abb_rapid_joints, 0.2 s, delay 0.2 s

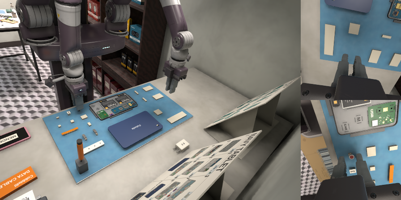R joints -7 34 22 129 -6 -6 -77, 317 -148 48, 0 1 -100, 100 0 0, 24. L joints 0 31 29 77 -1 42 -90, 514 201 135, 0 0 -100, -100 1 0, 14. Torso joints 781. Base. Camera 932 -361 578, -55 58 -60, 64 75 14
T_ROB_R: MoveAbsJ [-7.4,34.3,21.9,129.2,-5.9,-6.2,-76.6], vmax, fine, tool0;
T_ROB_R: g_MoveTo 24.0;
T_ROB_L: MoveAbsJ [0.4,30.7,29.5,77.5,-0.8,41.8,-90.5], vmax, fine, tool0;
T_ROB_L: g_MoveTo 14.2;
Set_torso [781.2];
Set_base [0.0,0.0,0.0];

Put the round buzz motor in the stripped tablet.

T_ROB_R: MoveAbsJ [-7.3,35.6,22.8,127.9,-4.4,-6.9,-78.1], vmax, fine, tool0;
T_ROB_L: MoveAbsJ [0.4,30.8,29.5,77.5,-0.8,41.8,-90.4], vmax, fine, tool0;
Set_base [0.0,-0.1,0.0];
